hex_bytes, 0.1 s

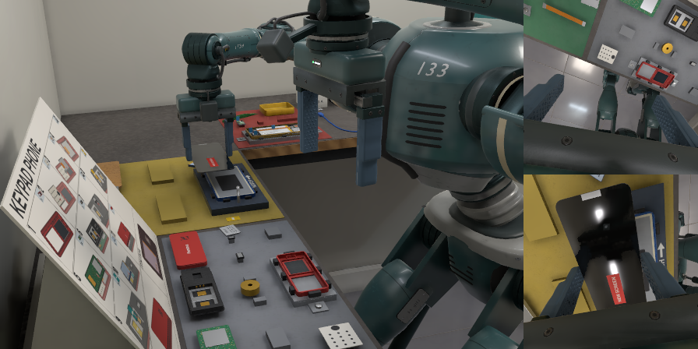R -120 400 1155, 0 100 0, 97 0 26, 72. L 75 227 626, 0 100 0, -42 0 91, 110. Base. Camera 475, -1 37 93, 100 3 0

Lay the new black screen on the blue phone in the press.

78586782C800800800609800800800800800800000800800800
